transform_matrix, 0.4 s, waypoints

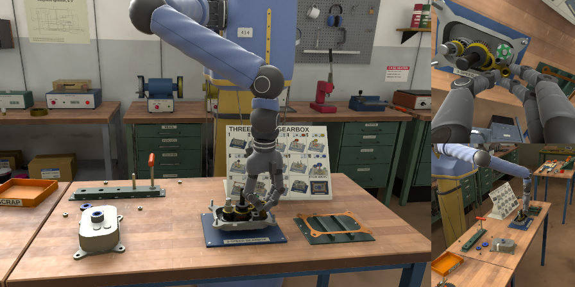R 815 -69 93, -8 7 -99, -36 93 10, 3, tips 0 -15 175, 15 21 178, -15 1 174. Base. Camera 1659 -272 552, -95 6 -31, 6 100 2
matrix: -0.931 -0.358 -0.075 0.815 -0.363 0.929 0.073 -0.069 0.044 0.096 -0.994 0.093; gripper: 0.003; thumb: 0.000 -0.015 0.175; index: 0.015 0.021 0.178; middle: -0.015 0.001 0.174
base: 0.000 0.000 0.000

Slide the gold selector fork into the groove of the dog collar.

matrix: -0.931 -0.358 -0.076 0.815 -0.363 0.929 0.073 -0.071 0.044 0.096 -0.994 0.093; gripper: 0.000; thumb: 0.000 -0.006 0.172; index: 0.015 0.006 0.173; middle: -0.015 0.002 0.174
